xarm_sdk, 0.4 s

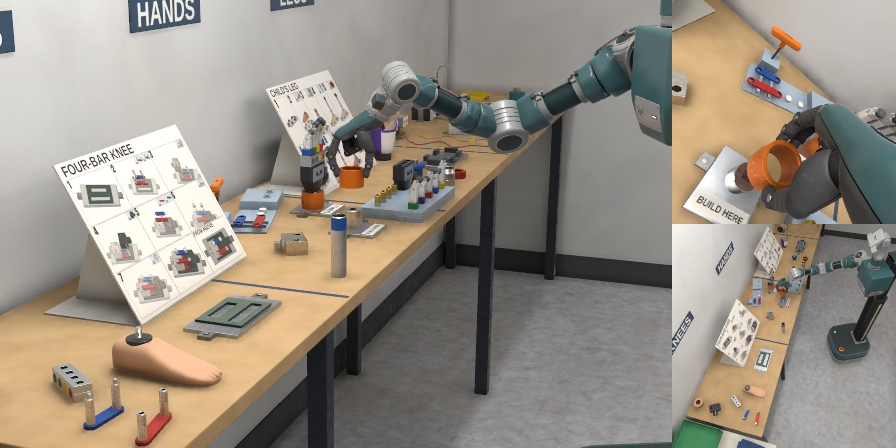R 679 -203 915, -1 0 -100, 92 -39 -1, 47, tips 15 15 124, 24 77 125, 6 78 125, -10 42 56, -22 42 51. Base. Camera 881 2037 1408, -7 -96 -26, -100 7 0
arm.set_servo_cartesian([679.2, -203.2, 914.8, -179.7, 0.3, 67.0])
arm.set_gripper_position(418)
arm.move_thumb(15.4, 15.2, 124.4)
arm.move_index(23.7, 77.3, 125.1)
arm.move_middle(5.9, 77.5, 125.4)
arm.move_ring(-10.4, 42.4, 55.9)
arm.move_little(-21.9, 41.9, 50.7)
base.move(0.0, 0.0, 0.0)

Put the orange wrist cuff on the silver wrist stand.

arm.set_servo_cartesian([680.0, -196.1, 889.3, -180.0, 0.1, 66.9])
arm.set_gripper_position(285)
arm.move_thumb(16.4, 32.7, 121.9)
arm.move_index(22.8, 68.3, 123.9)
arm.move_middle(5.9, 69.3, 123.8)
arm.move_ring(-10.6, 42.7, 55.6)
arm.move_little(-21.5, 41.9, 50.7)
base.move(-0.1, 0.0, 0.0)
